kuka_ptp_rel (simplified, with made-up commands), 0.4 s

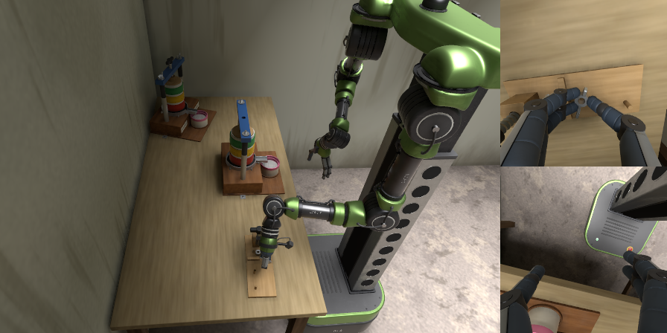R joints -71 -53 126 -26 -103 -40, 120 -250 74, 0 0 -100, -38 93 0, 115, tips 0 -67 145, 12 65 147, -12 65 147. L joints -11 -6 97 -40 -88 -94, 431 224 59, 0 0 -100, 25 97 0, 10, tips 0 13 145, 12 -14 147, -12 -14 147. Torso joints 649. Base. Camera 612 874 1135, -11 -73 -68, -99 10 6

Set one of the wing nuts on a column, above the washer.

R: PTP_REL {A1 0.10, A2 0.01, A3 0.01, A4 -0.05, A5 0.02, A6 -0.10}
R: GRIP(115.3)
L: PTP_REL {A1 -6.55, A2 1.32, A3 12.34, A4 2.27, A5 -5.59, A6 -15.01}
L: GRIP(0.0)
